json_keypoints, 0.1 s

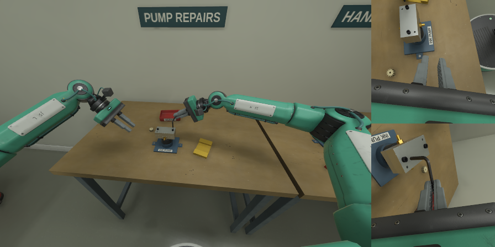R 644 -12 980, 24 84 -49, 20 46 87, 4. L 574 193 981, -13 -65 -75, -89 41 -21, 18. Camera 141 -7 1326, 78 -7 -62, -9 -100 0
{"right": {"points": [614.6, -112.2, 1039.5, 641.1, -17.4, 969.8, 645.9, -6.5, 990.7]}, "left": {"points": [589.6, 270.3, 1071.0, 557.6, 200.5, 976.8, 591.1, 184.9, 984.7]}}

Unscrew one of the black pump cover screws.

{"right": {"points": [604.1, -122.0, 1043.6, 628.2, -29.9, 969.9, 638.6, -22.2, 985.8]}, "left": {"points": [594.3, 229.2, 1076.7, 570.7, 179.6, 968.4, 595.3, 154.0, 981.3]}}
